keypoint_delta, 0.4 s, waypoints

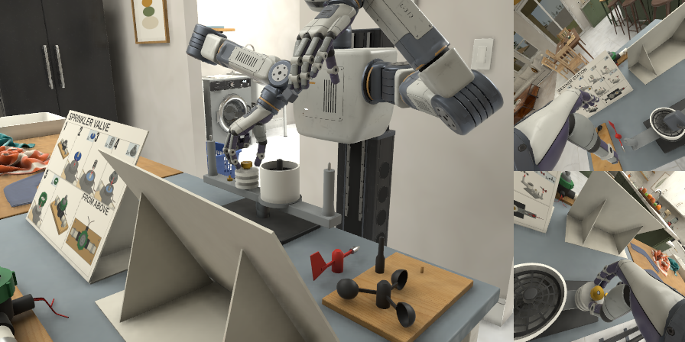R -31 278 994, 0 100 0, -98 0 -19, 34, tips 15 22 124, 24 71 125, 7 71 125, -9 40 64, -22 39 57. L 109 70 809, 0 100 0, 74 0 67, 96, tips 15 12 123, 21 -106 124, 4 -106 125, -13 -107 122, -28 -104 102. Camera 417, -1 29 96, 100 3 0

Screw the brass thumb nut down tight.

R499500502475501542530501457t500500500i500501500m500501500r499500502l500500502 L499500501501499500501499500
